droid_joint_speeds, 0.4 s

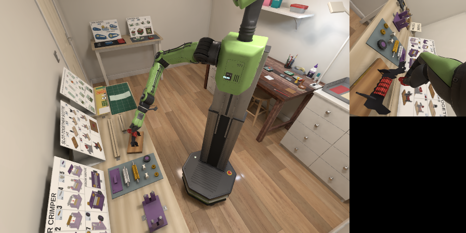R joints -37 65 103 -18 19, 390 -478 158, 33 -50 -80, 85 52 3, 0, tips 16 40 124, 16 54 125, 6 45 63, -10 43 56. Torso joints 889. Base. Camera 867 105 940, -63 -36 -69, -49 87 0

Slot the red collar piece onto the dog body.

[0.06, -0.11, -0.01, 0.08, -0.06, 1.00, 0.000, 0.000, 0.000, 0.000, 0.000, 0.000, 0.000, 0.000, 0.000, 0.000, 0.000, 0.000, 0.000, 0.000, 0.000, 0.000]
